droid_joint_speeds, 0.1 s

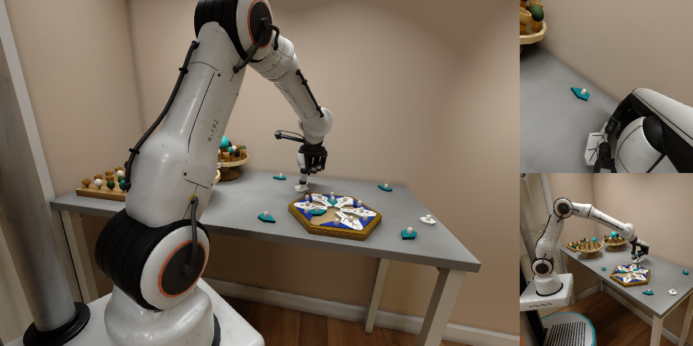R joints -10 23 97 24 31 -53, 711 193 33, 3 3 -100, 85 52 4, 7, tips 24 46 154, 25 87 157, 9 61 105, -14 58 94, -30 55 84. Torso joints 360. Base. Camera -46 -300 361, 68 66 -32, 70 -71 3

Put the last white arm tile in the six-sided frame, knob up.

[0.00, 0.06, 0.05, 0.15, -0.11, -0.11, 0.95, 0.000, 0.000, 0.000, 0.000, 0.000, 0.000, 0.000, 0.000, 0.000, 0.000, 0.000, 0.000, 0.000, 0.000, 0.000, 0.000, 0.000, 0.000, 0.00]
